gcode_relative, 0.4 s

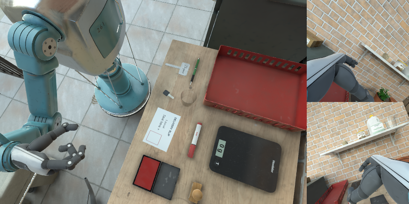R 351 -437 297, 52 79 -32, 84 -42 33, 36, tips 16 11 118, 16 79 111, 6 44 74. L 474 14 412, 35 -93 -15, -94 -35 -5, 96, tips 15 12 123, 21 -106 124, 4 -106 125. Camera 557 -419 679, -19 28 -94, 93 35 -9

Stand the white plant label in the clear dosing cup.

T1 G91 G1 X14.4 Y37.4 Z-29.3 A-6.9 B-1.3 C14.7 S15.3
T1 M100 (thumb) 1.4 10.7 -3.0
T1 M100 (index) 1.1 -8.6 0.0
